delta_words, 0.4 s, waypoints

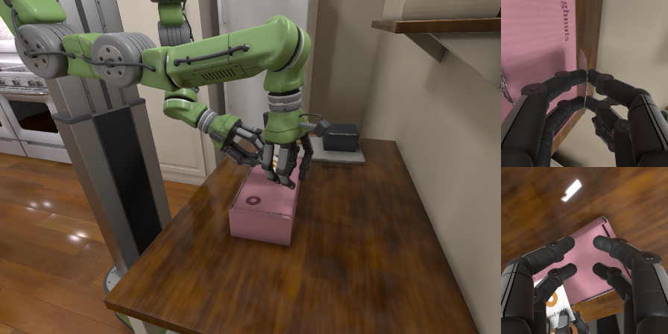R 76 288 464, 10 99 -2, -70 6 -72, 20, tips 19 -18 147, 18 18 146, -18 18 147, -18 -18 146. L 23 296 581, 83 47 -29, 45 -88 -12, 0, tips 19 7 146, 18 -4 145, -18 -6 146, -18 6 147. Base. Camera 444, -1 49 87, 100 3 0

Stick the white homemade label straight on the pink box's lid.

R right 4 down 9 away 38 tipnear 1 ccw 11 tipleft 1 open 1t500499500i500499500m500500500r500501500 L down 25 near 1t500492496i500512494m500514494r500486494 B500500500
